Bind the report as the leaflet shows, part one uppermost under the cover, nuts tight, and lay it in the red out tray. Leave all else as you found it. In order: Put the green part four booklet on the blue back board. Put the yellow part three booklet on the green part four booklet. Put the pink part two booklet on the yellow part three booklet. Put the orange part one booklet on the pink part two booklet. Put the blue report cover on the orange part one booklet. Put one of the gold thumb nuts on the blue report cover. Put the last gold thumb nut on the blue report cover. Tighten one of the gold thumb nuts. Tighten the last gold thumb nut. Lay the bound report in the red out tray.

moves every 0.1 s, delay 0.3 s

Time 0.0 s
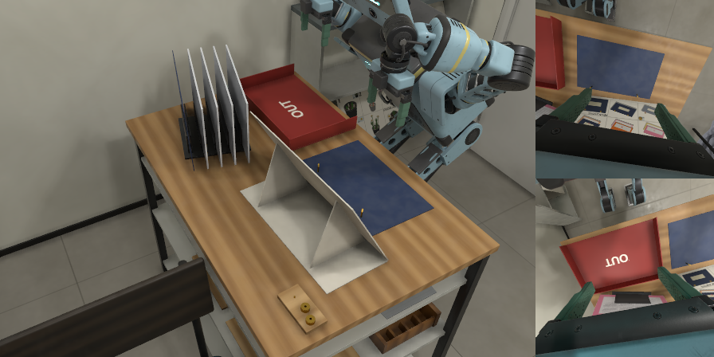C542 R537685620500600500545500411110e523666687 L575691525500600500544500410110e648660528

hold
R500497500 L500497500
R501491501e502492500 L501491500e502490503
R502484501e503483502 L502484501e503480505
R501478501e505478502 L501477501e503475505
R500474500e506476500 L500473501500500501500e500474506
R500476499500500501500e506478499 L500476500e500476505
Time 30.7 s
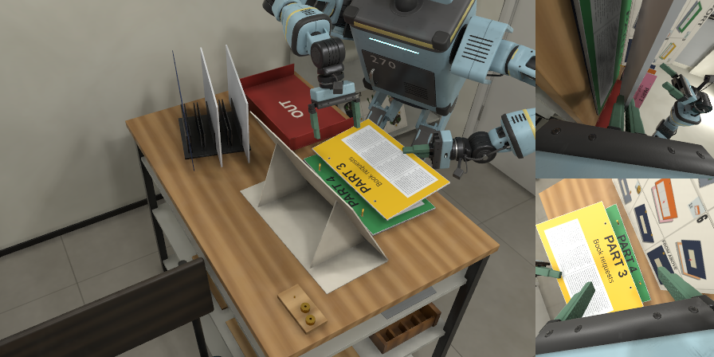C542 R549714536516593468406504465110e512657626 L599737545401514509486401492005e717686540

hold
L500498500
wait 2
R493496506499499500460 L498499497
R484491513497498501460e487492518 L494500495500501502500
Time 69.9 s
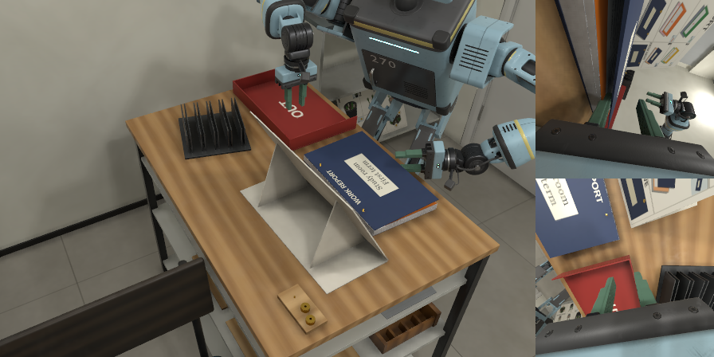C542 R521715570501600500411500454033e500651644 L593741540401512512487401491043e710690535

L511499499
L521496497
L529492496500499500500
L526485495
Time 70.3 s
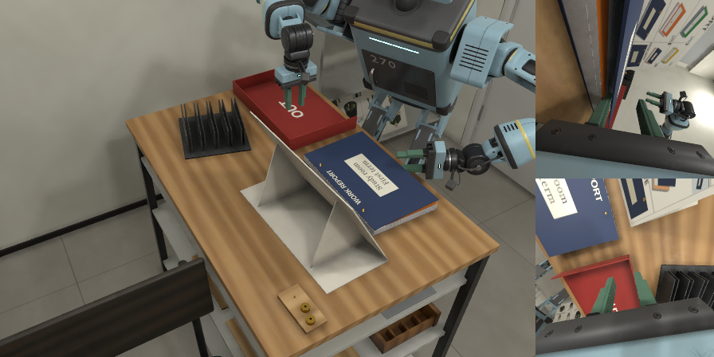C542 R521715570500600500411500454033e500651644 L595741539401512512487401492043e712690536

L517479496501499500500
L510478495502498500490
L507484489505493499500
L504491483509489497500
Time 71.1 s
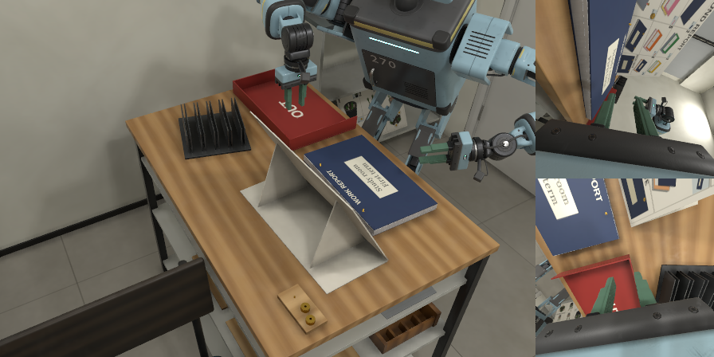C542 R521715570500600500411500454033e500651644 L607730533401514501486403480033e731696553

L501502480510487496500
L502502481510487496500
L501501480511487497500
L501502480511486497500e496515499
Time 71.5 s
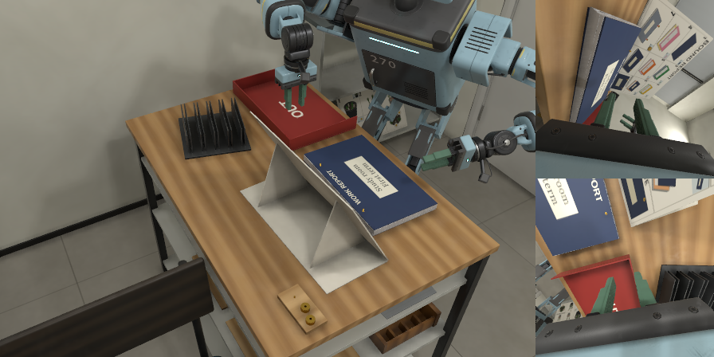C542 R521715570500600500411500454033e500651644 L607731523404521484486409461033e731697554

L501502480511486496500e496515498
L501501480511486496500e495516497
L502501479511486497500
L502502480511487497500
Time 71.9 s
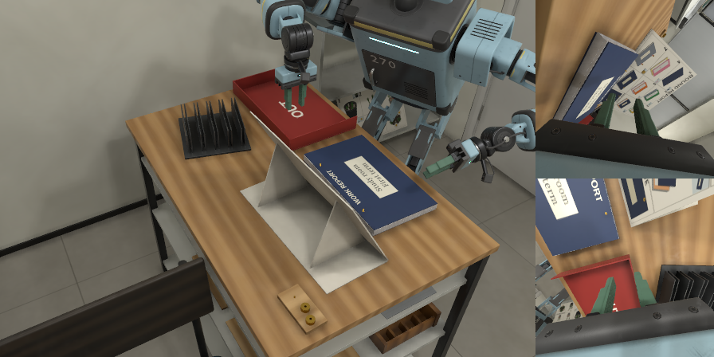C542 R521715570500600500411500454033e500651644 L607732515410530469491417445033e730701554

L502502481511487496500
L502502481511486496500
L502502481511486497500
L503502480511487496500
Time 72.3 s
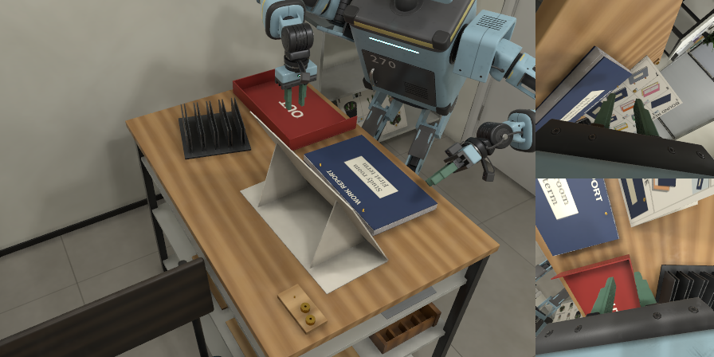C542 R521715570500600500411500454033e500651644 L608733506419542458499428430033e727708552

L508499477512488495500
L514496474513490494500
L520494471514493493500
L524493469514494492500
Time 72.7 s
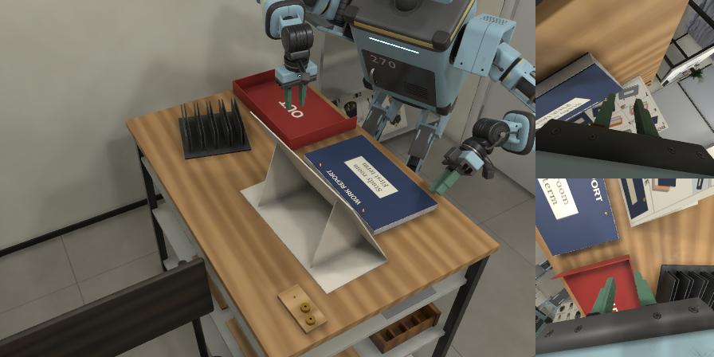C542 R521715570500600500411500454033e500651644 L609734497431554452510441420033e720716548

L526492467515494492500
L527494467516495493500
L527497468515495494500
L528501467516495494500
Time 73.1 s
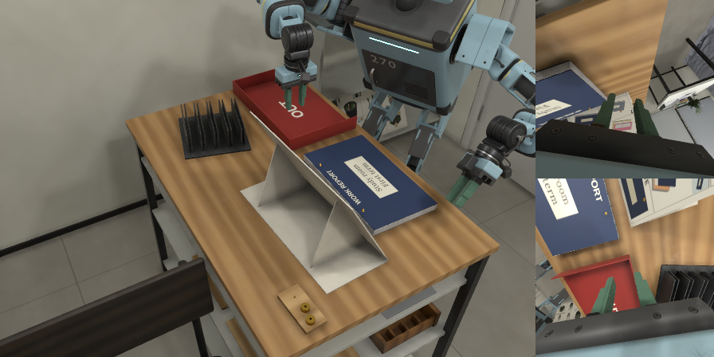C542 R521715570500600500411500454033e500651644 L619731481445573460514460409033e713713541

L529503466516495494500
L529504467516495494500
L526504470515495495500e471487483
L524504472513495496500e470483483
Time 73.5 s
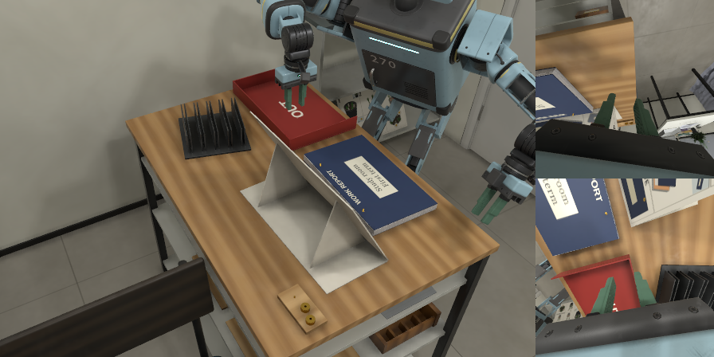C542 R521715570500600500411500454033e500651644 L630730468454585473517479404033e706713536

L521503476511496496500
L516503481508497496500
L511502487509487497500
L505501494513469499500
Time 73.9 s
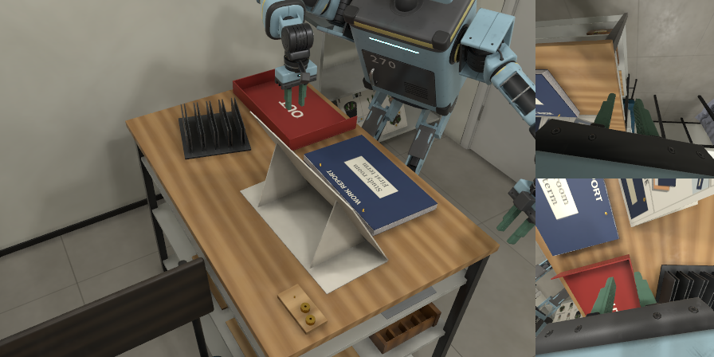C542 R521715570500600500411500454033e500651644 L642732454461592492523501403033e689705527

L502501498516458501500
L501501500517455501500
L500501500517454501500
L500500499516454502500
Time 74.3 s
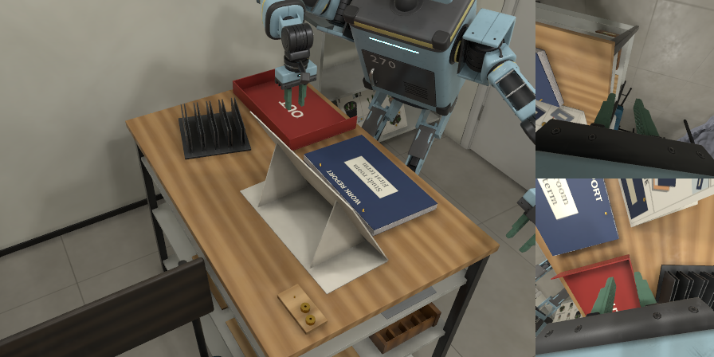C542 R521715570500600500411500454033e500651644 L645732451464593496552516416033e683702525

L500500500516454502500
L500500500517454502500
L500500500518454502500e499499499
L499500500518455502500
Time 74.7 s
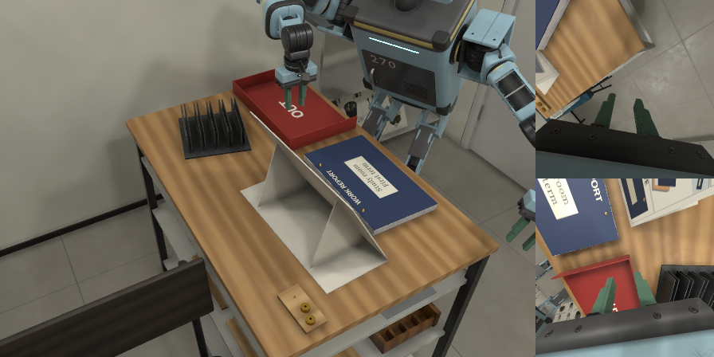C542 R521715570500600500411500454033e500651644 L645732450464593495591534475033e683703525

L500500500517454501500
L500500500517454501500
L500501500517454502500
L500500500517454502500
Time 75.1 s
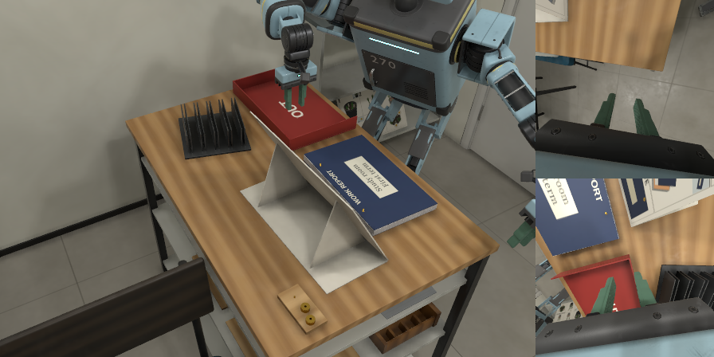C542 R521715570500600500411500454033e500652644 L645732451464593496582533547033e682703525

L500500500517454502500
L500500500517454502500
L500501500513465501500
L500500500506484501500
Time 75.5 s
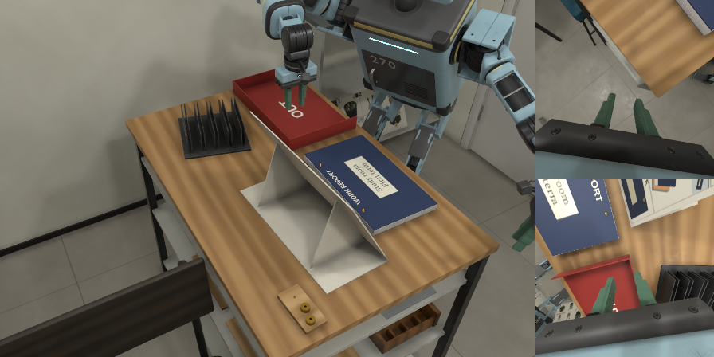C542 R521715570500600500411500454033e500652644 L645732451464593495520512597033e680705525

L500500500502496500500
hold
hold
B500501499
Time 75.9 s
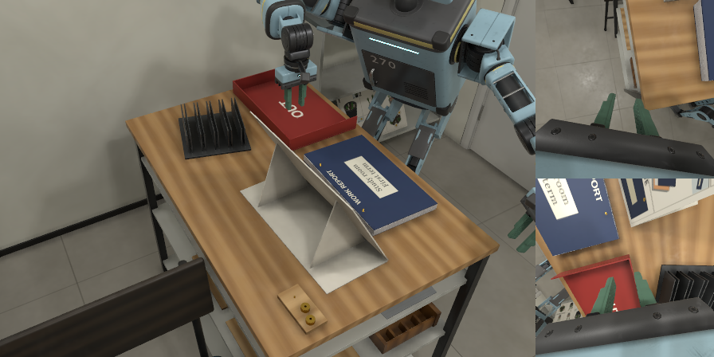C542 R521715570500600500411500454033e500652644 L645732451464593496487500599033e680705525

B500502497
B499504495
B499507493
B499510490
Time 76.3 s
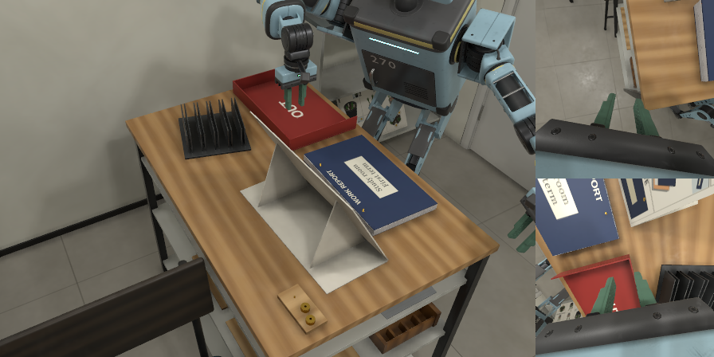C542 R521715570500600500411500455033e500652644 L645732450465593496488500599033e679705524

B499512488
B499514485
B498517483
B498519481
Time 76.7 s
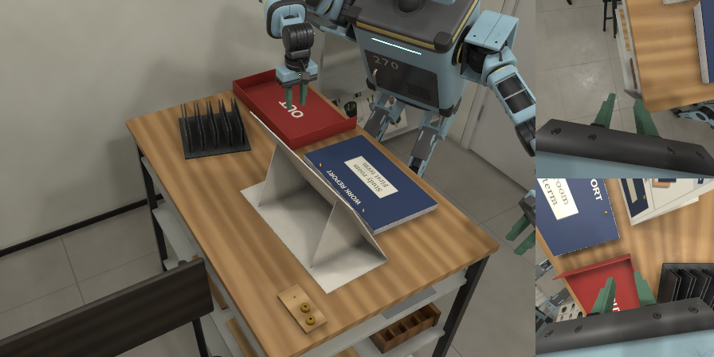C542 R522715571500600500410500457033e504652646 L642732448465593497491500600033e679705521

B498521479
B498523476
B498524474
B498526472
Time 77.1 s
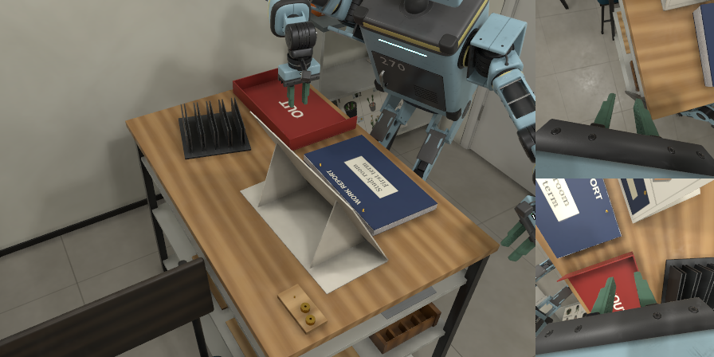C542 R523715573500600500408500462033e508652648 L637732444464593499496500600033e678705516

B498528471
B498531469
B497532467
B497533465
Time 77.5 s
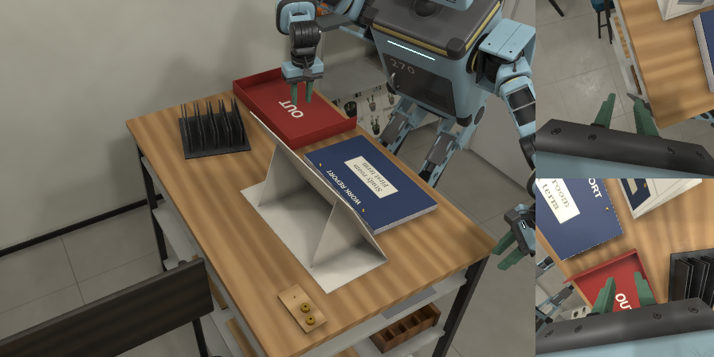C542 R526715575500600500405500469033e517652651 L629732437465593501504500600033e676705506

B497535464
B498535464
B498536462
B497538460
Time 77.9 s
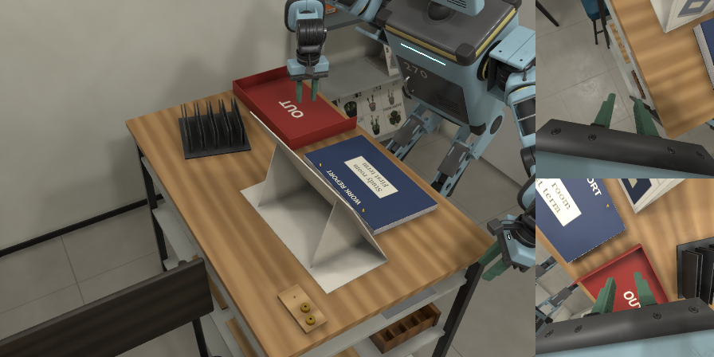C542 R530715578500600500402500480033e528652655 L618732430465593505514500599033e672705494

B497539460
B497539460
B497539459
B497539458
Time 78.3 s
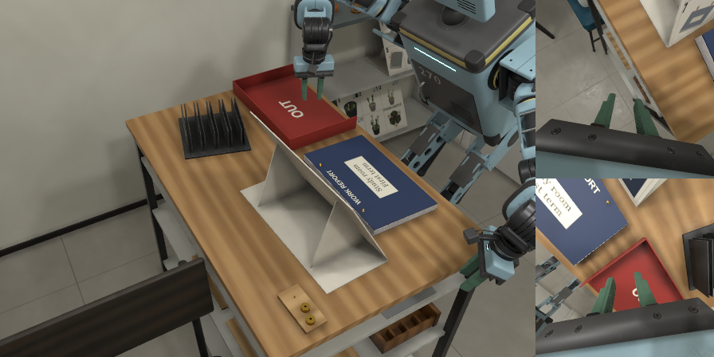C542 R534715581500600500400500491033e542652657 L605732424466593509526500597033e665705481

B497540458
B497541458
B497540459
B497539460
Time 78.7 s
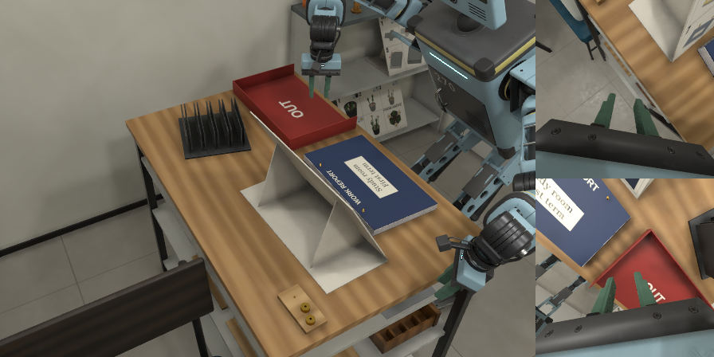C542 R541715584500600500400500506033e561652658 L588732418467593514540500592033e655705465

B498538460
B498538460
B497538461
B497537462
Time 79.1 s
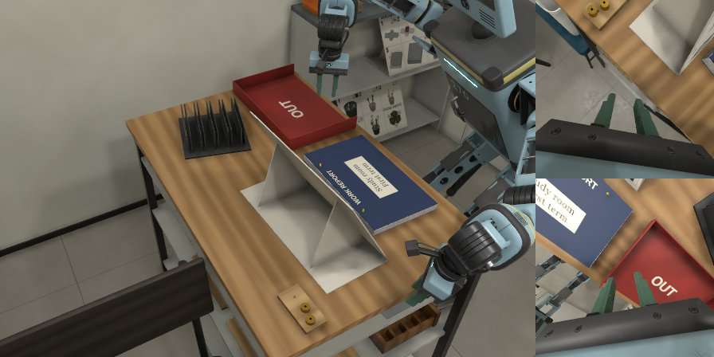C542 R546715585500600500402500518033e575652656 L572732415469593518551500586033e645705453

B497535463
B497534464
B497533466
B498532467
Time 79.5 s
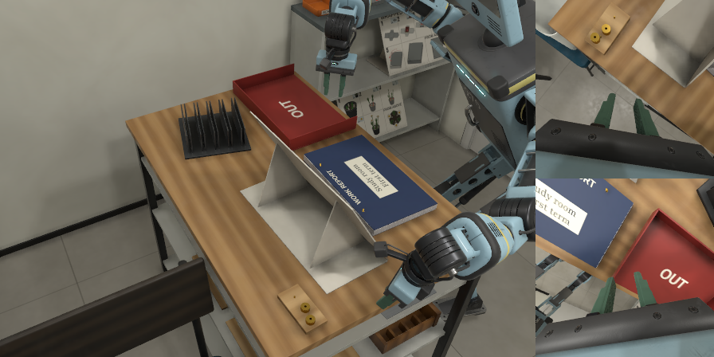C542 R551715586500600500404500528033e586652654 L559732414471593521559500580033e636705445

B498531468
B498529470
B498527472
B498525474
